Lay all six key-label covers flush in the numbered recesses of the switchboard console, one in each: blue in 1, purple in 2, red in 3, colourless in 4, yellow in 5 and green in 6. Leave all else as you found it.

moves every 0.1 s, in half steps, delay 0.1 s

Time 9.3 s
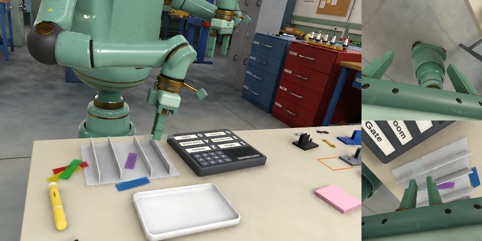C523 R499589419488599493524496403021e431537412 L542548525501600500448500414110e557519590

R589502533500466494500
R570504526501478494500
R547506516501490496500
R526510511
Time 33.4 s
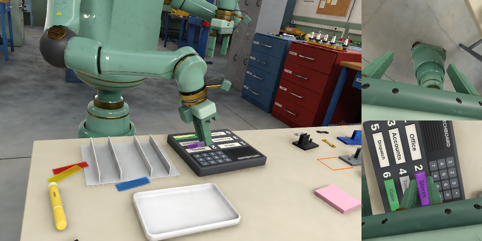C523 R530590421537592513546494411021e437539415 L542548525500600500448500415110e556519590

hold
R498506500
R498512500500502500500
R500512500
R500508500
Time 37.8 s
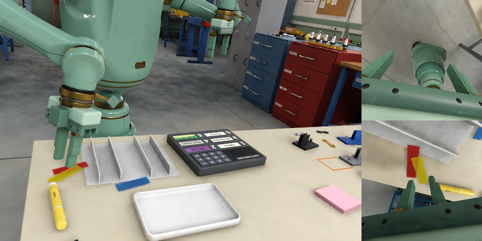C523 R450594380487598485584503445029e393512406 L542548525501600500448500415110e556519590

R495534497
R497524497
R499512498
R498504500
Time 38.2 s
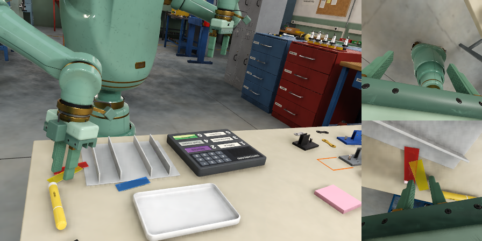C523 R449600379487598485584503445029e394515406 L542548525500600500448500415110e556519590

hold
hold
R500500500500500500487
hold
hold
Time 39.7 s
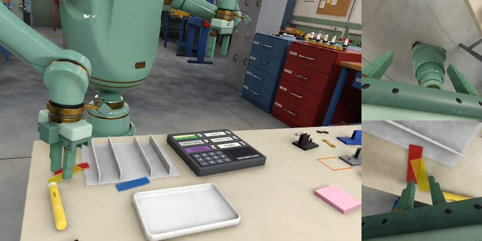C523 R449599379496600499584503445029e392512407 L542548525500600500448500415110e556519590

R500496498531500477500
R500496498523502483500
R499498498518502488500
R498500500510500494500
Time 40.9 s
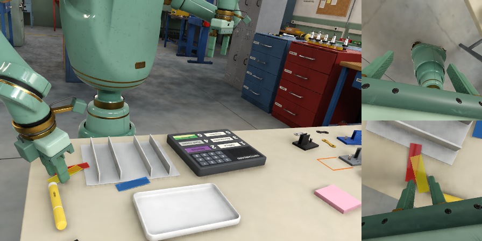C523 R449600378516595527584501446029e392514407 L542548525500600500448500415110e556519590

hold
hold
R500500500500500500488
hold
hold
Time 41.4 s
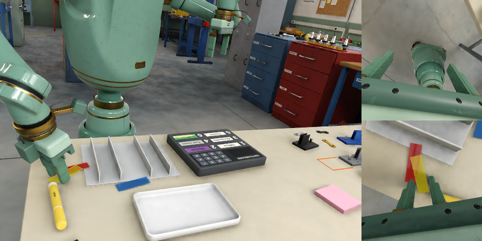C523 R449600378516595527584501446021e393515407 L542548525500600500448500414110e556519590

hold
R500500500500502500494
hold
hold
R498492501
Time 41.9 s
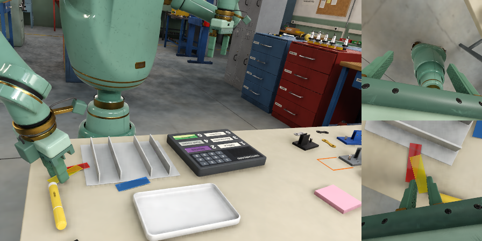C523 R449600378516595527584501446021e393515407 L542548525500600500448500415110e556519590

R498480501
R500464500
R505456503
R522458518
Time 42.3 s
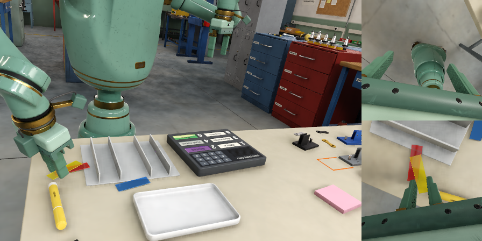C523 R449596378516595527584501445021e391512407 L542548525500600500448500414110e556519590

R543466536500502502500
R569480553498508501500
R588494568496514501500
R597500574495518503500
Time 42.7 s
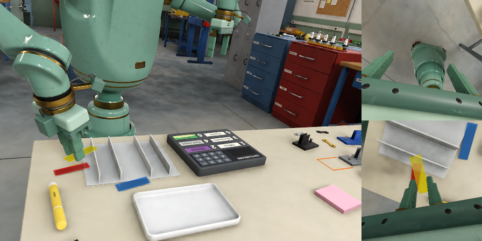C523 R458589385516595526582501443021e391510406 L542548525501600500448500415110e556519590

R597500574495518503500
R597500574493520502500
R597500574493520502500
R596498576493520502500
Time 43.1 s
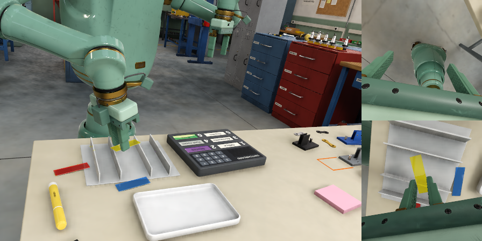C523 R480589401517597519573501432021e401520406 L542548525501600500448500415110e556519590

R595498574493520502500
R595500574495520503500
R596500576495520503500
R595498574495520503500
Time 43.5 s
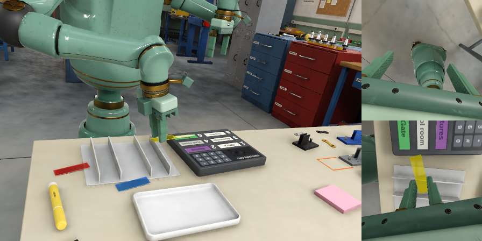C523 R501589418517598512562499422021e420530407 L542548525501600500448500414110e556519590

R593498573495518505500
R589500570495518505500
R584498567495516503500
R570498557496512501500
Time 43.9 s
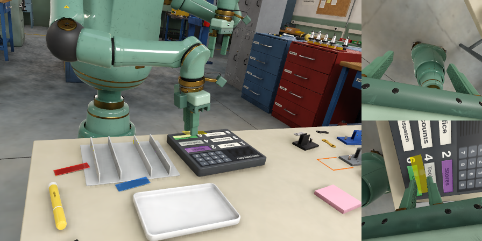C523 R523589434514599506550498413021e444535415 L542548525501600500448500414110e556519590

R555500545498508500500
R538504530
R522506518
R510504509
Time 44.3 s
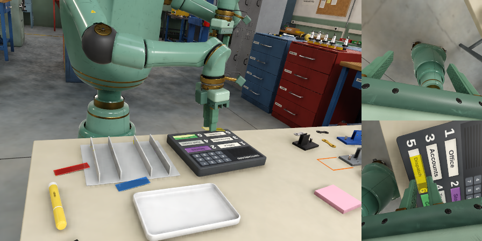C523 R536590444513599503544497410021e458535423 L542548525501600500448500415110e556519590

hold
hold
hold
hold
R498508500
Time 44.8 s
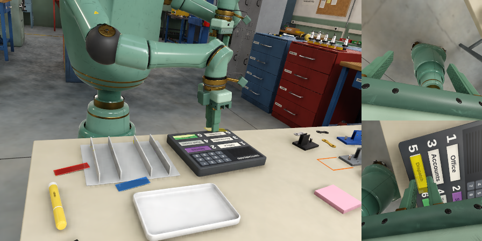C523 R537590445514599504545497411021e459536424 L542548525500600500448500414110e556519590

R498514500
R498512501
R500508502
R501504502
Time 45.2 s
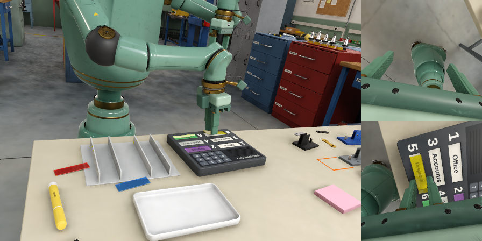C523 R537593445514599504545497411021e459537424 L542548525500600500448500414110e556519590

R501502502
R501502504
hold
R499502504504500501500
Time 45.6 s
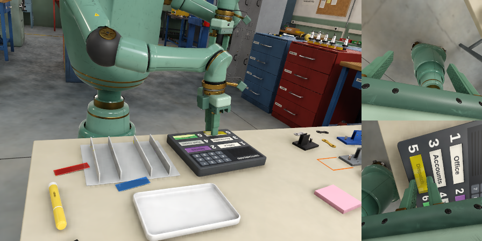C523 R537594446514599503544497410021e459537425 L542548525500600500448500415110e556519590

R501502502510500502500
R501502502508500500500
R500500500504500499510
R500500500502500499508
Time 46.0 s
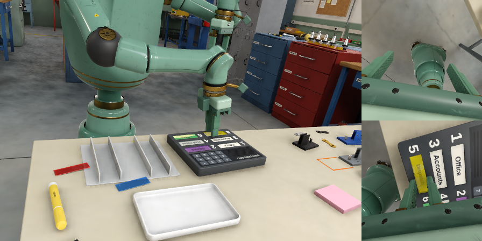C523 R537594446513599508544502410021e459537425 L542548525500600500448500415110e556519590

R500500500500500500500
hold
hold
hold
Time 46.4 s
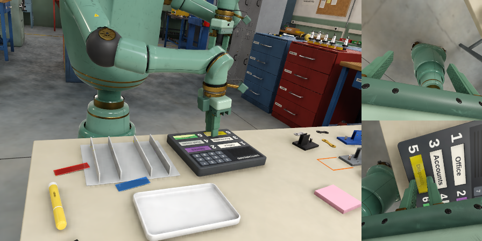C523 R537594446513599509544502410029e459537425 L542548525500600500448500414110e556519590

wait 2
R498492500
R494486499
R475478483
R449474464500500502500
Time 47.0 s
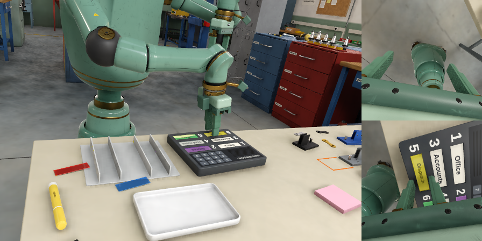C523 R537593446513599509544502410029e459537424 L542548525500600500448500415110e556519590

R421484445496496507500
R401496434493494511500
R392500429492494515500
R391500427494494515500
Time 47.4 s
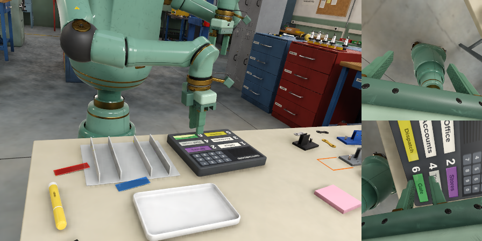C523 R521589435510599506546501411029e445534414 L542548525500600500448500415110e556519590

R391500425494494515500
R391500425492494515500
R389500424490494514500
R389500426492492516500
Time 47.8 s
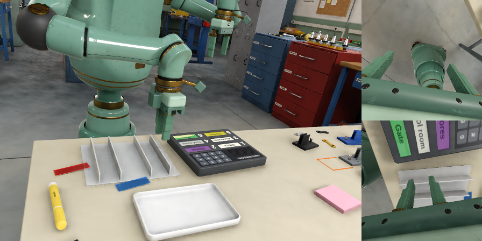C523 R497589418499600500550501413029e426528407 L542548525500600500448500415110e556519590

R391500425492492516500
R393500425490494514500
R397498428491494512500
R401498434493494513500
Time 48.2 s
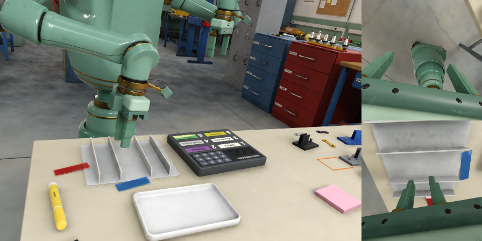C523 R473589402489599493555500416029e408519404 L542548525500600500448500414110e556519590

R417500444496496509500
R435502455497498505500
R456506470497500503500
R475510483
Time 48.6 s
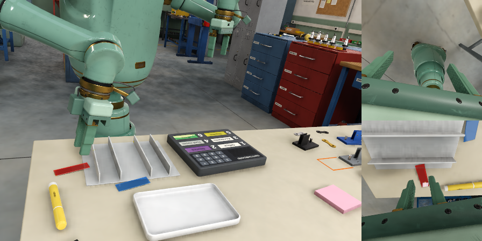C523 R455590389483598489557500418029e396512405 L542548525500600500448500414110e556519590

R489508493
hold
hold
hold
R500498500
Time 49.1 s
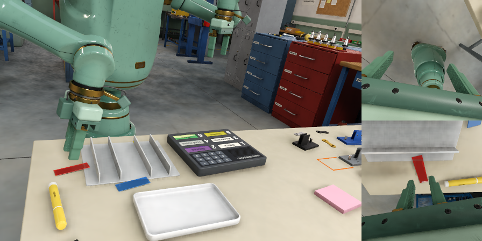C523 R451591387482598488557500418029e395511405 L542548525500600500448500415110e556519590

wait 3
R496514499
R495530497
R495538497
R495534497
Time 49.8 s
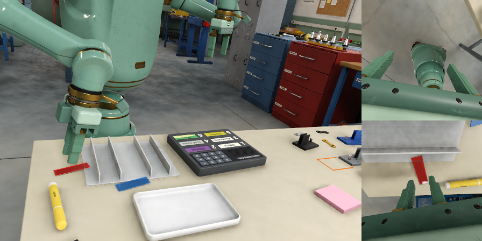C523 R451594386482598488557500418029e395512405 L542548525500600500448500415110e556519590

R495522497
R496512499
hold
hold
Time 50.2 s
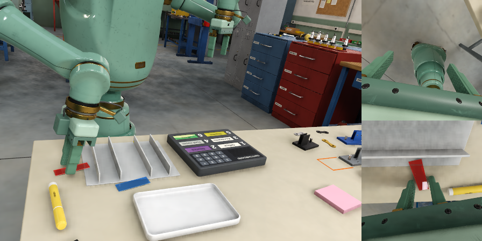C523 R450600386482598488557500418029e396514405 L542548525500600500448500415110e556519590

R500500500500500500487
hold
hold
hold
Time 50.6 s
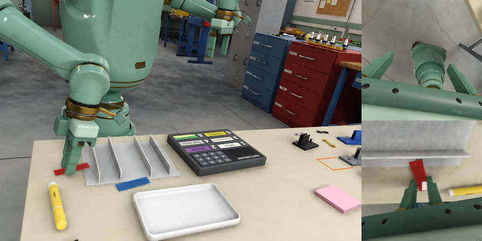C523 R450600386482598488557500418021e396515406 L542548525500600500448500414110e556519590

R500498502500500500494
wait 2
R500490500
R500478500
R500466500
R503456503
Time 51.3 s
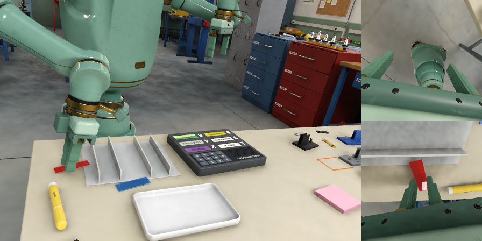C523 R450598386482598488557500418021e396513405 L542548525500600500448500415110e556519590

R525458517
R554468530502502499500
R585484548502504499500
R604496560502504499500
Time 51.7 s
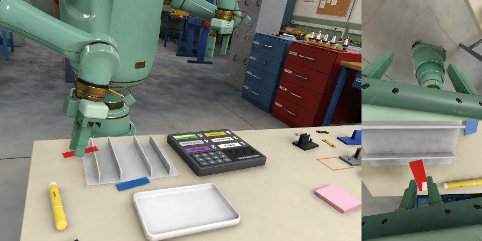C523 R456589389483598489557500418021e397513405 L542548525501600500448500414110e556519590

R612500564505504497500
R613500566505504495500
R613500568505506495500
R613500568505506495500
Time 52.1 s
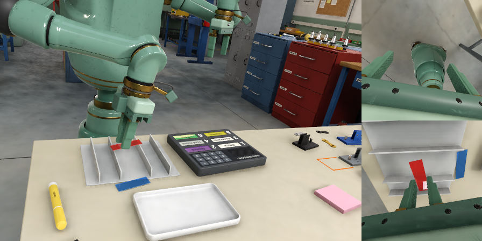C523 R481589403484599493554502416021e417523405 L542548525501600500448500415110e557519590

R613498566505504495500
R613498566503504495500
R613500566503504495500
R613500566503504495500
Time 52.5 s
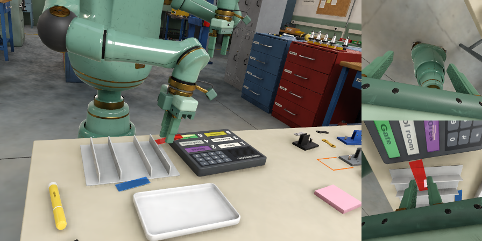C523 R506589418487599497551504414021e442529410 L542548525501600500448500414110e556519590

R610500563503506495500
R603500559504506493500
R588500551
R568500540501500496500
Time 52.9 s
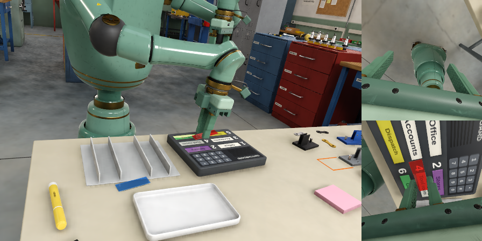C523 R531589432489599501547506412021e465530424 L542548525501600500448500414110e556519590

R547504526
R529508516
R513504505
hold
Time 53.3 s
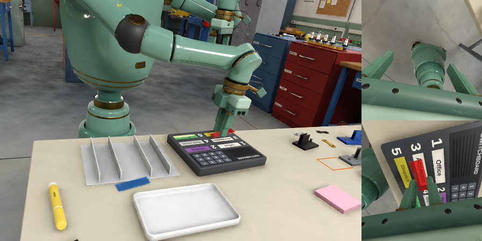C523 R542590439490600502547506412021e475528434 L542548525501600500448500415110e556519590

hold
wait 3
R498500500
hold
hold
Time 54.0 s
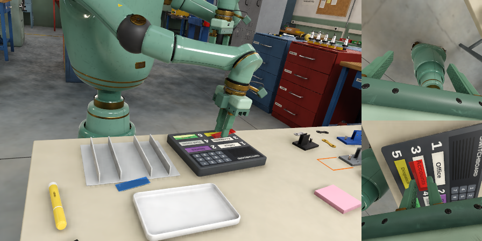C523 R543590439491600502547506412021e476528434 L542548525500600500448500414110e556519590

R498508500502502500500
R498516500502502499500
R500514500
R500508500
